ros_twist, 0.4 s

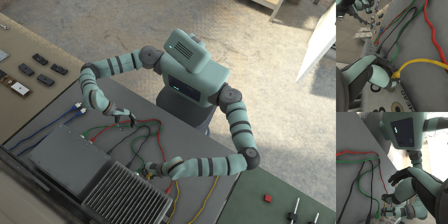R 484 -97 155, 28 44 -85, -84 54 0, 34, tips 13 16 104, 20 63 105, 5 63 106. L 584 95 56, 28 0 -96, 2 100 0, 12, tips 14 -27 104, 22 -52 105, 5 -52 105. Base. Camera 877 270 1141, -49 -22 -85, -54 84 9

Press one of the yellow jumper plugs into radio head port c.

right_twist: {linear: {x: -0.002, y: 0.000, z: 0.001}, angular: {x: 0.00, y: 0.00, z: 0.00}}
right_gripper: {position: 0.034}
right_thumb: {thumb_x: 0.000, thumb_y: 0.000, thumb_z: 0.000}
right_index: {index_x: 0.000, index_y: 0.000, index_z: 0.000}
right_middle: {middle_x: 0.000, middle_y: 0.000, middle_z: 0.000}
left_twist: {linear: {x: 0.036, y: 0.010, z: 0.001}, angular: {x: -0.01, y: 0.00, z: -0.29}}
left_gripper: {position: 0.000}
left_thumb: {thumb_x: 0.004, thumb_y: -0.015, thumb_z: -0.015}
left_index: {index_x: -0.002, index_y: 0.013, index_z: -0.007}
left_middle: {middle_x: -0.001, middle_y: 0.011, middle_z: -0.008}
cmd_vel: {linear: {x: 0.000, y: 0.000}, angular: {z: 0.000}}
